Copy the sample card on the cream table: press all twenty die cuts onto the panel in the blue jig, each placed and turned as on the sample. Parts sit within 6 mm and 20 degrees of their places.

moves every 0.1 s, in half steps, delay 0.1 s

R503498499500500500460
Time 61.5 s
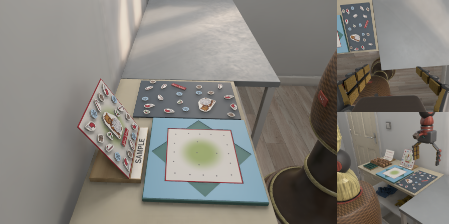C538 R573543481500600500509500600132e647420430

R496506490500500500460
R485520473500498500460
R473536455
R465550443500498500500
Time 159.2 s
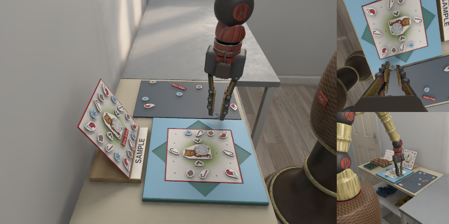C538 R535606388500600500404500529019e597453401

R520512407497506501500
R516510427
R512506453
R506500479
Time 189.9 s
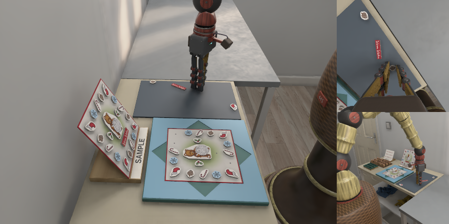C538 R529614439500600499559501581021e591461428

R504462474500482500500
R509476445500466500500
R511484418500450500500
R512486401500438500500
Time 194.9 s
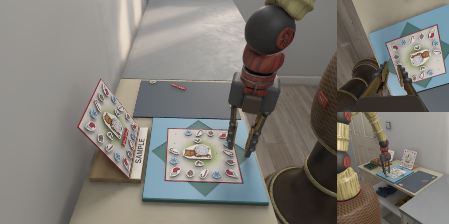C538 R544606361500600499405500532028e603453386

R522494617500484500500
R523500615500486500500
R523506615503486499500
R523512615503486499500
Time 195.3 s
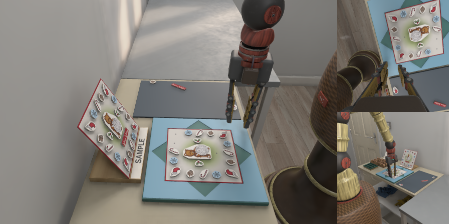C538 R548605384500600497402500521032e605449399

R518516611502486501500
R518516589502490501500
R513510559502494501500
R506504528
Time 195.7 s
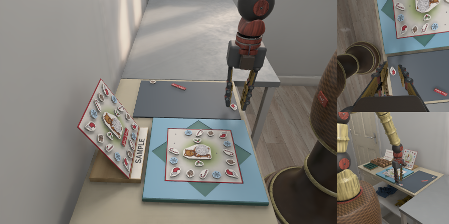C538 R552609406500600498401500513032e604449410

hold
hold
hold
R502508501
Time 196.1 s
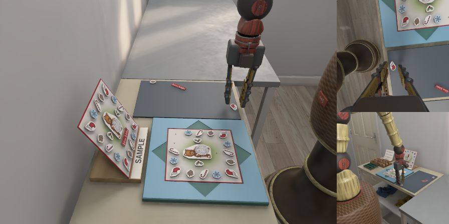C538 R553610409500600498401500511032e604449412

R504518501
R504522501
R501514503500500500483
R501506503
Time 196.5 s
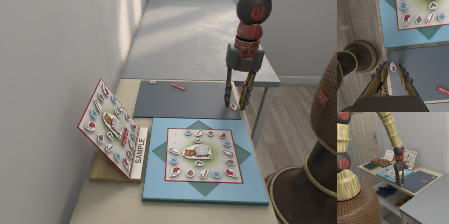C538 R553613409500600499401500511032e602452412

hold
R502498501
R502498501
hold
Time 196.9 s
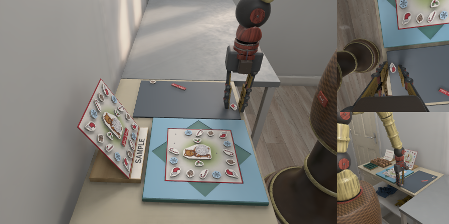C538 R553614409500600499401501511031e601452412

hold
hold
hold
R502480501500500500494
R500464500500502500500
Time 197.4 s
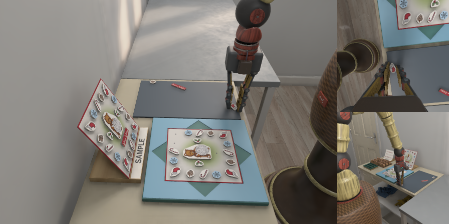C538 R553614409500600499401501511020e601452412

R488464493500518500500
R476478484500538500500
R460486475500556500500
R452484470500566500500
